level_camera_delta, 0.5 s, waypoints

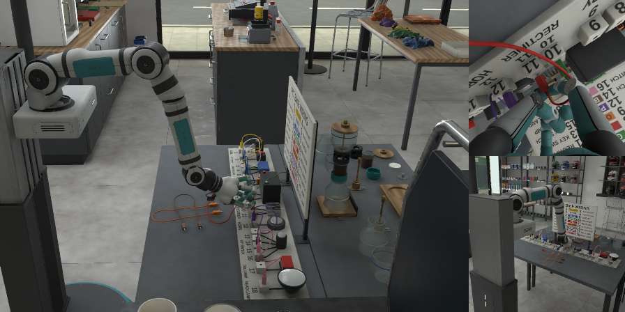R 82 949 1578, 82 54 19, 53 -84 11, 39, tips 0 28 99, 11 2 142, 16 21 108, -16 21 108, -10 2 142. Base. Camera 1022, 1 44 90, 100 -2 0

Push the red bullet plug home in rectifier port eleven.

R498516501500491501499t500500500i488496494m500500500r500500501l512497494 B500500500
